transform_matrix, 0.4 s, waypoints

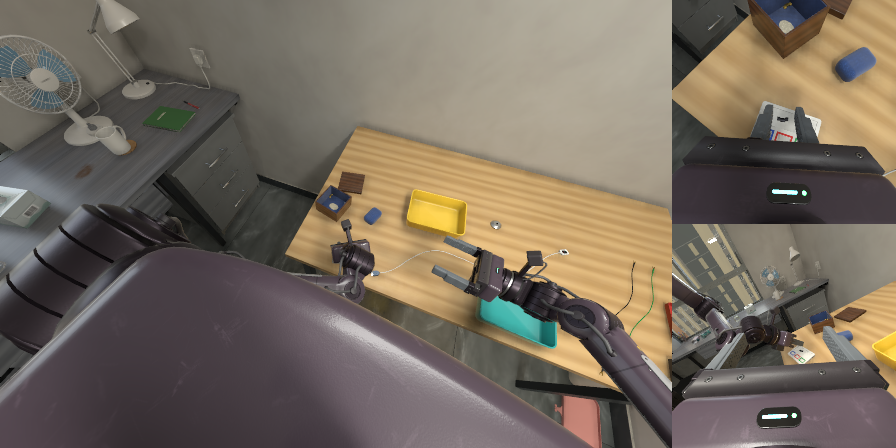R 437 -79 253, 5 100 -7, 94 -7 -33, 110. L 429 179 56, 46 40 -79, 65 -76 0, 30. Camera 113 32 785, 44 25 -86, 50 -87 0
right matrix: 0.334 0.942 0.048 0.437 0.050 -0.068 0.996 -0.079 0.941 -0.330 -0.070 0.253; gripper: 0.110
left matrix: 0.599 0.652 0.465 0.429 0.515 -0.758 0.400 0.179 0.613 0.000 -0.790 0.056; gripper: 0.030

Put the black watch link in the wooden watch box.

right matrix: 0.332 0.942 0.048 0.437 0.051 -0.069 0.996 -0.079 0.942 -0.329 -0.071 0.254
left matrix: 0.604 0.650 0.462 0.430 0.517 -0.760 0.395 0.179 0.607 0.000 -0.794 0.020
